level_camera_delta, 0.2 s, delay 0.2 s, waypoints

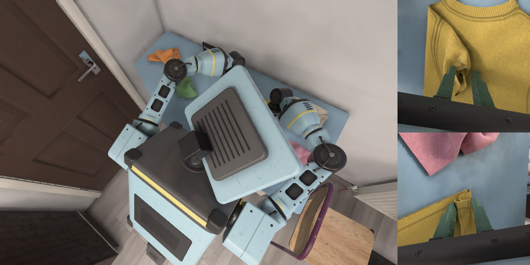R 218 896 369, -30 86 -41, -51 -51 -70, 28. L 44 895 580, -29 87 -39, 51 49 71, 28. Base. Camera 1746, -10 92 38, 99 10 0

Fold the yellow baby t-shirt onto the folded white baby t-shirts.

R503500504504500497500 L505500507504500497500 B500500500
